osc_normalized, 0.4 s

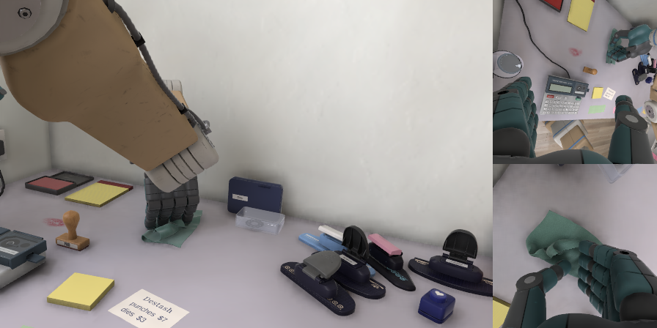R 562 -513 29, -9 -1 -100, -100 -2 9, 13, tips 0 -21 180, 43 18 183, 14 18 183, -14 18 183, -43 18 183. L 598 -119 270, -15 -40 -90, -40 -81 42, 156, tips 0 97 180, 43 -93 183, 14 -93 183, -14 -93 183, -43 -93 183. Camera -293 -282 426, 86 -43 -29, -43 -90 7

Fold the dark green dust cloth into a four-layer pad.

[-0.002, -0.002, -0.006, 0.005, -0.007, 0.001, 0.72, 0.000, -0.040, 0.007, 0.000, 0.031, 0.000, 0.000, 0.031, 0.000, 0.000, 0.031, 0.000, 0.000, 0.031, 0.000, 0.000, 0.000, 0.000, 0.000, 0.000, 0.000, -1.00, 0.000, 0.000, 0.000, 0.000, 0.000, 0.000, 0.000, 0.000, 0.000, 0.000, 0.000, 0.000, 0.000, 0.000, 0.000]
